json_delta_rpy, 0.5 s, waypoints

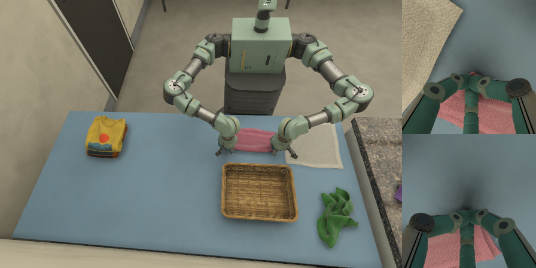R 481 -129 830, -8 0 -100, -84 -54 7, 0, tips 0 -6 142, 3 2 147, -8 1 144. L 476 118 830, -8 0 -100, 88 -46 -7, 0, tips 0 8 142, 4 0 146, -12 -3 145. Base. Camera 974 -146 1835, -49 -11 -87, -10 99 -7

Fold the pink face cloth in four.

{"right": {"position": {"x": 0.3, "y": 0.0, "z": -0.3}, "rotation": {"roll": 0.1, "pitch": -0.3, "yaw": 0.0}, "grip": 0.20, "thumb": {"thumb_x": 0.0, "thumb_y": -21.5, "thumb_z": 5.2}, "index": {"index_x": 20.3, "index_y": 11.2, "index_z": -0.3}, "middle": {"middle_x": -16.0, "middle_y": 12.0, "middle_z": 3.0}}, "left": {"position": {"x": 0.3, "y": 0.2, "z": -0.2}, "rotation": {"roll": 0.1, "pitch": -0.5, "yaw": 0.0}, "grip": 0.20, "thumb": {"thumb_x": 0.0, "thumb_y": 19.2, "thumb_z": 5.0}, "index": {"index_x": 19.7, "index_y": -13.3, "index_z": 0.8}, "middle": {"middle_x": -11.8, "middle_y": -10.4, "middle_z": 2.0}}}
